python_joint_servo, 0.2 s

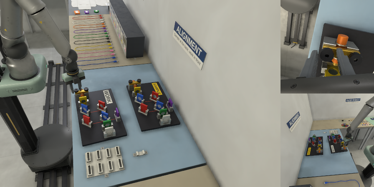R joints 52 21 22 139 -20 23 -123, 321 -175 89, 0 0 -100, 94 34 0, 35. Torso joints 576. Base. Camera 394 -1095 869, 24 70 -67, 96 -27 7
arm.servo_j([0.904, 0.362, 0.381, 2.421, -0.348, 0.404, -2.145])
arm.gripper.move(0.035)
torso.move(0.576)
base.move(0.000, 0.000, 0.000)

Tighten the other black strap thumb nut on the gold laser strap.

arm.servo_j([0.833, 0.354, 0.303, 2.421, -0.276, 0.397, -1.908])
arm.gripper.move(0.000)
